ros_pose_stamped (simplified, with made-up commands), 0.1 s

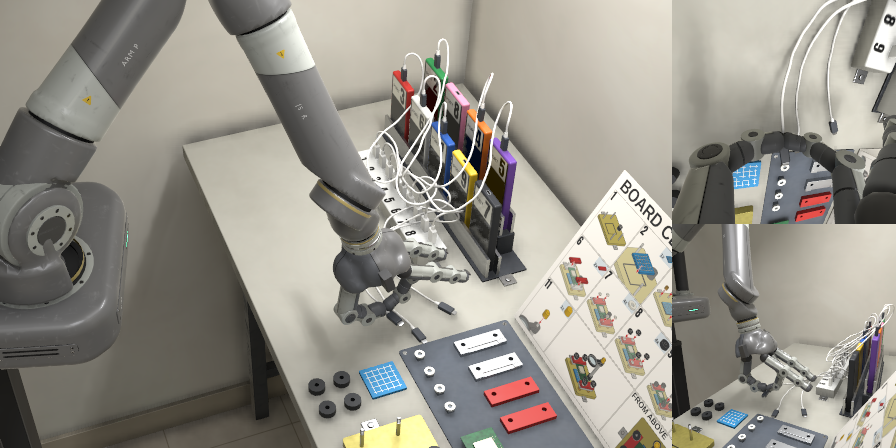R 545 106 42, 24 11 -96, 89 38 26, 0, tips 0 -12 157, 30 124 157, 0 7 160, -30 127 155. Base. Camera 361 -1024 1251, 7 74 -67, 100 -9 1
pose: {position: {x: 0.5445, y: 0.1058, z: 0.0420}, orientation: {x: 0.547, y: 0.827, z: 0.112, w: 0.072}}
gripper: {position: 0.0000}
thumb: {thumb_x: 0.0000, thumb_y: -0.0116, thumb_z: 0.1573}
index: {index_x: 0.0303, index_y: 0.1237, index_z: 0.1575}
middle: {middle_x: 0.0000, middle_y: 0.0072, middle_z: 0.1604}
ring: {ring_x: -0.0303, ring_y: 0.1269, ring_z: 0.1548}
base: {forward: 0.0000, left: 0.0000, turn_left: 0.000}

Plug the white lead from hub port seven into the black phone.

pose: {position: {x: 0.5442, y: 0.1086, z: 0.0579}, orientation: {x: 0.584, y: 0.791, z: 0.175, w: 0.057}}
thumb: {thumb_x: 0.0000, thumb_y: 0.0064, thumb_z: 0.1442}
index: {index_x: 0.0303, index_y: 0.1233, index_z: 0.1580}
middle: {middle_x: 0.0000, middle_y: -0.0234, middle_z: 0.1351}
ring: {ring_x: -0.0303, ring_y: 0.1273, ring_z: 0.1544}
